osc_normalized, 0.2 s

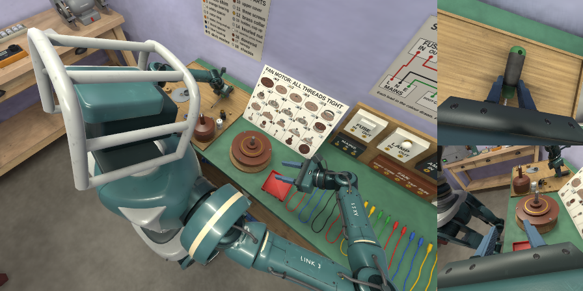R 372 -230 212, -17 85 -50, 98 19 -1, 55. L 663 315 29, 43 3 -90, 8 -100 0, 30. Base. Camera -10 -288 928, 36 37 -85, 67 -74 -3

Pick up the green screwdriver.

[0.000, 0.000, 0.000, 0.000, 0.000, 0.000, 0.00, 0.000, 0.000, 0.104, 0.000, 0.000, 0.000, 0.81, 0.000, 0.000, 0.000]
